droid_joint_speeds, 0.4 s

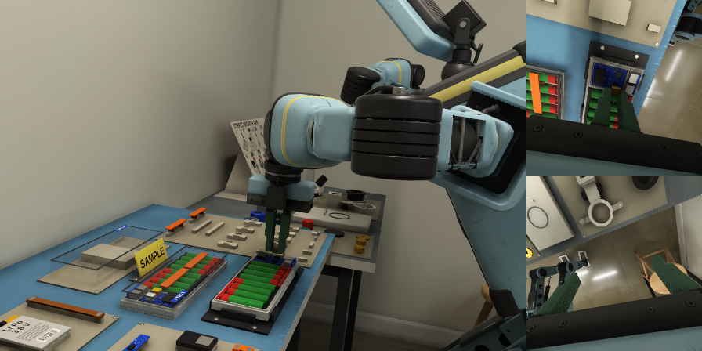R joints 133 -4 75 115 72 99 67, 305 -545 205, 0 0 -100, 0 -100 0, 110. L joints 138 79 -111 131 -91 85 -30, 377 353 58, 0 0 -100, -99 -14 0, 11. Torso joints 351. Base. Camera 80 1152 341, 38 -91 -18, -91 -40 9

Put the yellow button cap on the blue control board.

[0.00, 0.00, 0.00, 0.00, 0.00, 0.00, 0.00, 0.00, -0.03, 0.01, -0.01, 0.00, -0.03, -0.03, -0.01, 0.95, 0.000, 0.000, 0.000, 0.000]
